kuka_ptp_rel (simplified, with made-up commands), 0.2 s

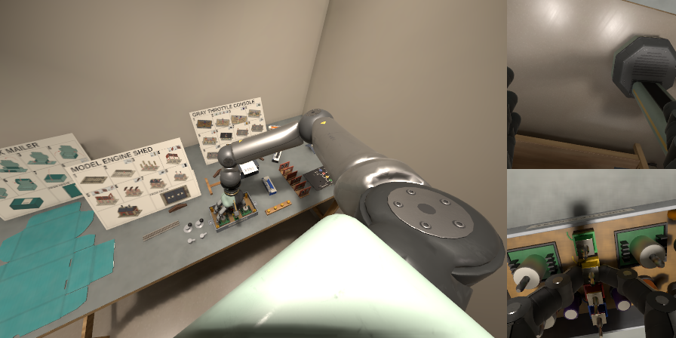R joints 76 38 -104 99 -67 -11 73, 467 -175 40, -4 6 -100, 24 97 5, 8, tips 0 -14 144, 23 77 145, 0 12 146, -23 79 145. L joints 12 146 -26 128 -48 37 -146, 317 484 384, 0 0 -100, 0 -100 0, 126, tips 0 76 145, 23 -74 147, 0 -74 147, -23 -74 147. Torso joints 867. Base. Head -34 49. Camera 118 -43 741, 54 -37 -75, -57 -82 0

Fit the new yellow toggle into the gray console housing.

R: PTP_REL {A1 -0.03, A2 -1.29, A3 0.31, A4 -3.84, A5 -1.39, A6 4.53, A7 -1.90}
R: GRIP(0.0)
